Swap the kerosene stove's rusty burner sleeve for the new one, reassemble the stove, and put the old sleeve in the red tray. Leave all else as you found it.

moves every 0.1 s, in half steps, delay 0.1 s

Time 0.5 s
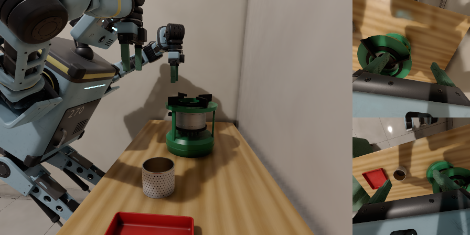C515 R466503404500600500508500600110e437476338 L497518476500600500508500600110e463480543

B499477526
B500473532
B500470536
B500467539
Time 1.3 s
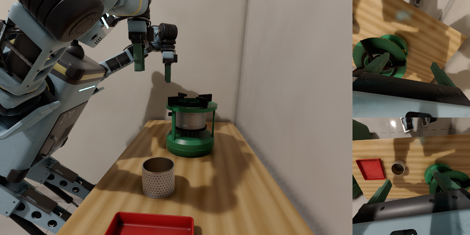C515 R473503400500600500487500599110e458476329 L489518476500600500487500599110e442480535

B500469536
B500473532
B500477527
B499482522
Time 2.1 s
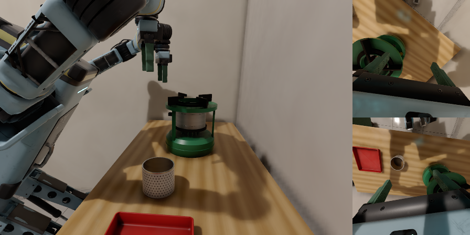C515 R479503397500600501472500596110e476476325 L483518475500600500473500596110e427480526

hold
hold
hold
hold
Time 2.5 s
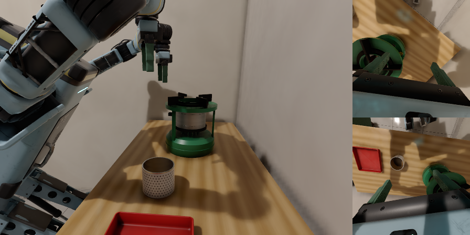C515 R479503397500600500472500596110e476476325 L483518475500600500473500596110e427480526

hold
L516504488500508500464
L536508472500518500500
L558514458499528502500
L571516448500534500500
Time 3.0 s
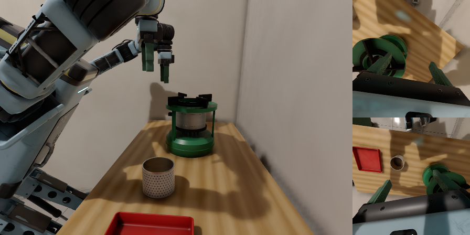C515 R479503397500600500472500596110e476476325 L489519471500600500482500598085e434482520

L575518446500536500500
L575516444498536499500
L577516445499536497500
L575518446501536498500
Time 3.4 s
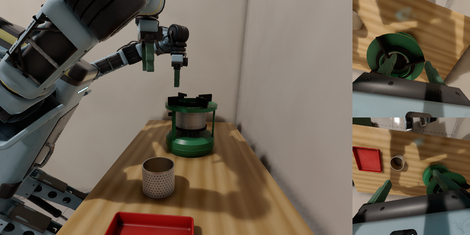C515 R479503397500600500472500596110e476476325 L505523459499600499509501600074e446486502

L559514456501528498500
L542510470501520498500
L521504487499510497500
hold
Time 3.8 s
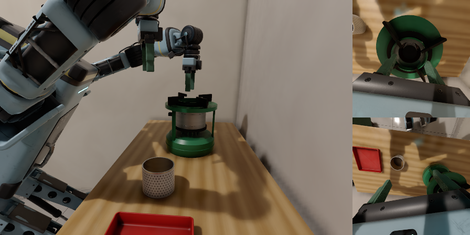C515 R479503397500600500472500596110e476476325 L516525451499600500527500596074e450488489

hold
L501500498500500500500
L501500498
hold
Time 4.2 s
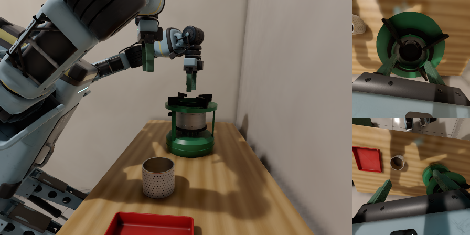C515 R479503398500600500472500596110e476476325 L516525451500600499528501596074e451489488

L500502500
L501520498500498500500
L502540496
L502548496500498500500
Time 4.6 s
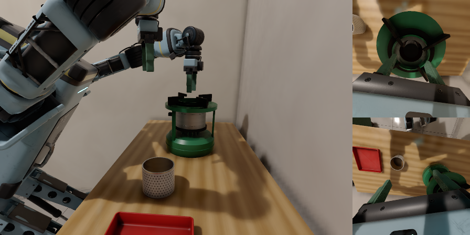C515 R479503397500600500472500596110e476476325 L516527450500600500528500596074e451489488

L501550498e503516512
L500544500
L500534500500500500522
L500518500
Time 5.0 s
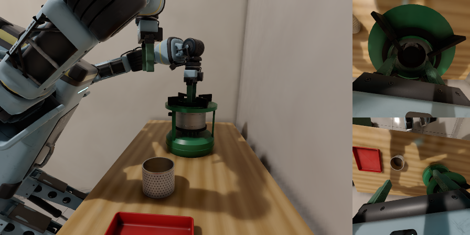C515 R479503397500600500472500596110e476476325 L517538450500600500527500596074e452493491

L500504500
hold
L500492500
L498474504
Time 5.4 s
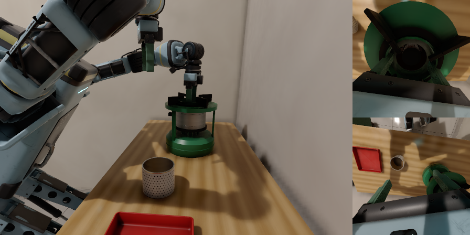C515 R479503397500600500472500596110e476476325 L517540450500600500527500596090e452494492

L496456509
L483452528
L473464551
L464478576
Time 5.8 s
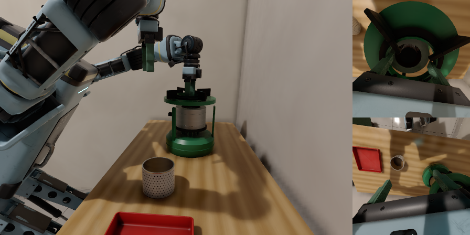C515 R479503397500600501472500596110e476476325 L515533454500600500527500596090e450491494

L456492588
L452494593
L452494593e449494585
L453494591
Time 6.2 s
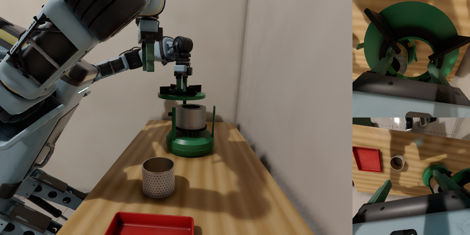C515 R479503398500600500472500596110e476476325 L505532474500600500527500596090e442491513

L452496593
L452496593
L455500592
L461516579e449510552
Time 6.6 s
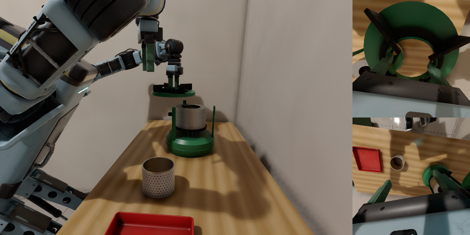C515 R479503398500600500472500596110e476476325 L495532494500600500527500596090e430492530

L467538564
L478566540
L488588521
L493596510
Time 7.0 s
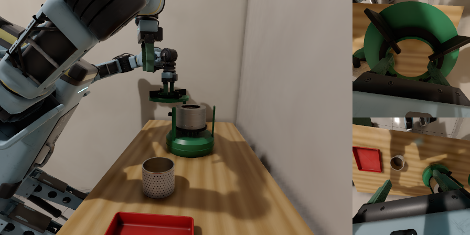C515 R479503398500600500472500596110e476476325 L489546507500600500527500596090e420499541

L495596506
L496596505e499536508
L498596505e500532504
L498588504
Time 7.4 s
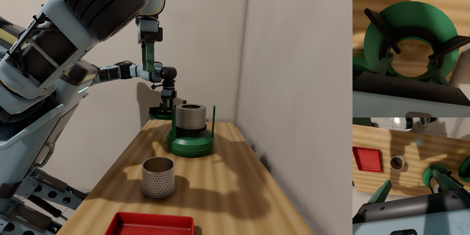C515 R479503398500600500472500596110e476476325 L488569508500600500527500596090e419508543

L497578503
L497560503
L497546501
L500536500
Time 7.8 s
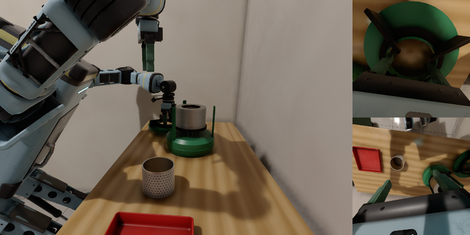C515 R479503398500600500472500596110e476476325 L488583509500600499527501596090e419514544

L500530500
L500516500
hold
hold
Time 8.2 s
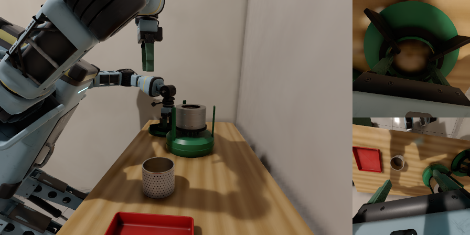C515 R479503397500600500472500596110e476476325 L488588509500600499527501596090e420517543

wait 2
L498504499502500501490
L498504499502500501490
L500504500500498500490
L500502500500498500494
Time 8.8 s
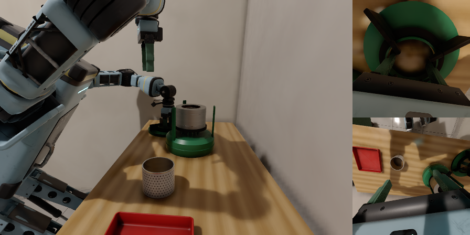C515 R479503397500600500472500596110e476476325 L488589509500600500527500596080e420517543

hold
hold
L500494500
L500472500
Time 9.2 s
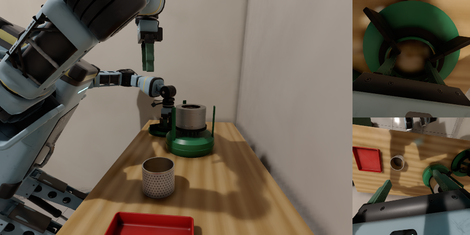C515 R479503397500600500472500596110e476476325 L488589509500600500526500596074e420517543

L501448498
L501428494e498462499
L503416484500502500468
L505408469
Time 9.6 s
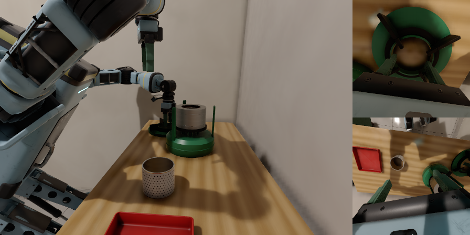C515 R479503397500600500472500596110e476476325 L488579508500600500526500597074e420513544

L505410459500500500500
L508408453
L508412453
L510412452e525454469
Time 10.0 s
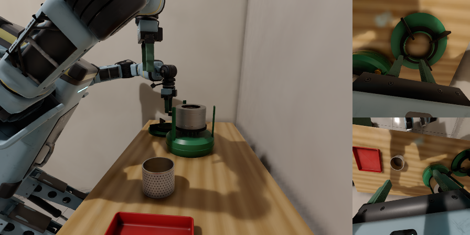C515 R479503397500600500472500596110e476476325 L489559500500600500527500596042e423504540

L511414446e527452464
L510426432e532458457
L513444421e537466451
L517468409e545478443
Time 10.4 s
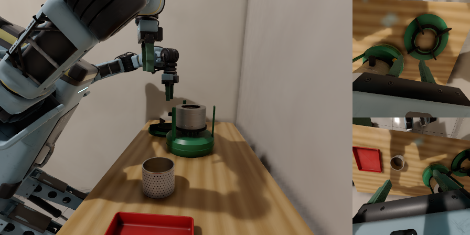C515 R479503397500600500472500596110e476476325 L491540487500600500527500596042e428495533

L517484403e545480439
L517492403
L515494408
L512498429
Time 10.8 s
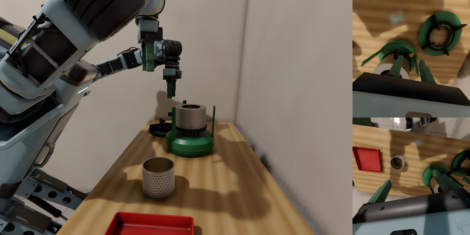C515 R479503397500600500472500596110e476476325 L495535467500600500527500596042e438490519

L509498451
L504500476
L501500494
hold
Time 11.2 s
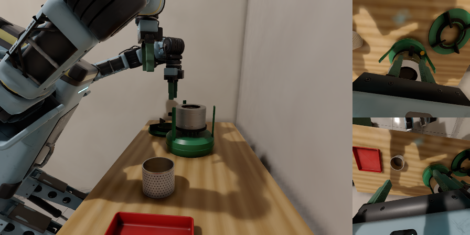C515 R479503397500600500472500596110e476476325 L496535455500600500527500596042e443489511

hold
L500522500
L502546501
L501564503
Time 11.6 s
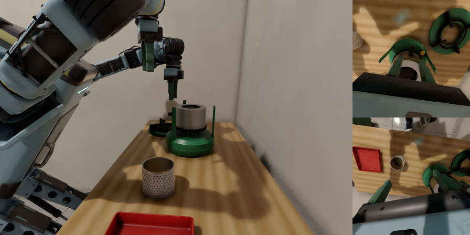C515 R479503397500600500472500596110e476476325 L496538455500600500527500596042e443492512

L501572503
L500568500e504524506
L502556501e502518505
L500544500e502520505
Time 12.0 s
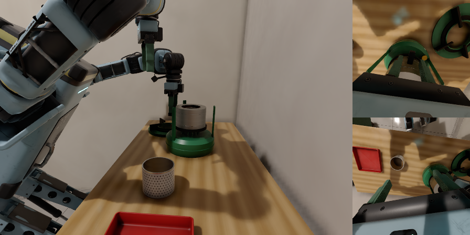C515 R479503397500600500472500596110e476476325 L497551456500600500527500596042e444497513

L500534500500500500460
L500518500500500500460
L500502500500500500461
hold
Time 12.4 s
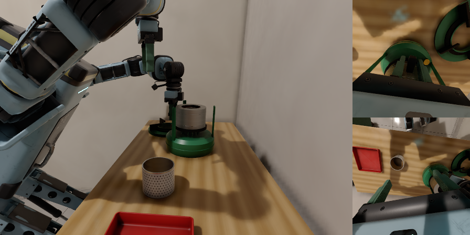C515 R479503397500600500472500596110e476476325 L497558456500600500527500596025e445500514

L500496500
hold
L500492500
L500472500
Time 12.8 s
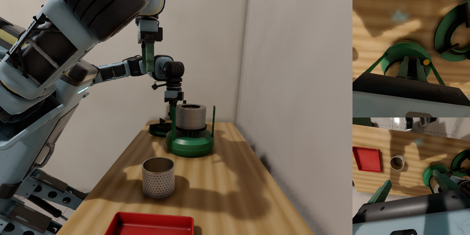C515 R479503397500600500472500596110e476476325 L497558456499600500527500596016e445500514

L501448498
L500422500
R501502503 L500408500
R512512518500506500500 L499408506
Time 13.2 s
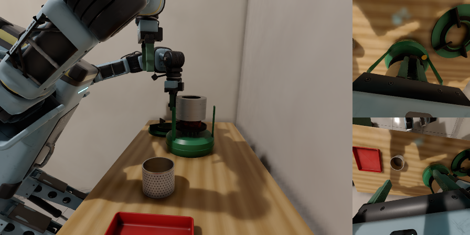C515 R479504398500600500472500596110e476476326 L497543456500600500527500596016e444493512

R528524536498512499500 L495418515
R542536558498518499500 L490444542e474470524
R553546574500520500500 L484470570
R556550582500522500500 L477490591
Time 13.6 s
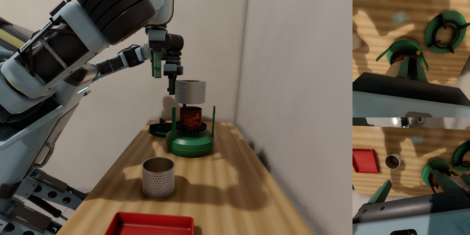C515 R486509407500600499482501598110e479477332 L495530462500600500527500596016e441488514

R557550582500524500500e518512574 L475498600
R558550581501524498500 L473500604
R558550581501526498500 L472498606e443512564
R557552582503526499500 L473498604e438510560
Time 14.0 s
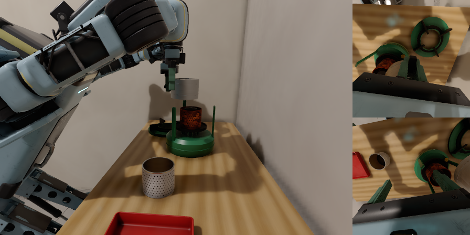C515 R499521425500600499500501600110e483480349 L490530484500600500527500596016e431490529

R557552582503524499500 L475500600e445510550
R558550581501524498500 L480500579e458510536
R556546575501522498500 L487498553e470508524
R546538560501518498500 L494498528e484504512
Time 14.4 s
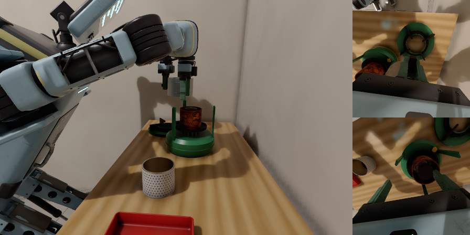C515 R511531442500600499519501598110e484486369 L485530504500600500527500596016e419492539

R531528542501514498500
R516514523
hold
L499498497499500497500
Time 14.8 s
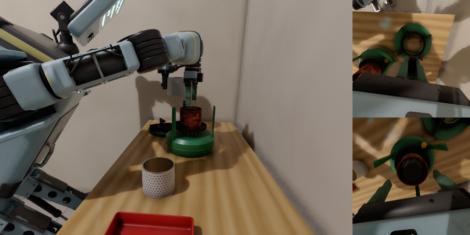C515 R517537450500600500527500596110e482491382 L484530506500600500527500596016e417493541

hold
hold
R500516504
R499532506
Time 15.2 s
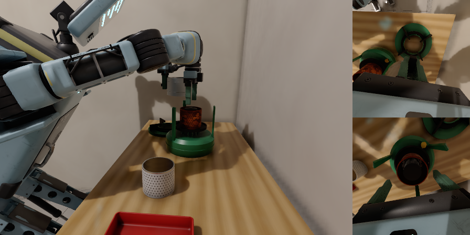C515 R517537450500600500527500596110e482491382 L484530506500600500527500596016e417493541

R498550505
R499556502
R500552500
R500542500
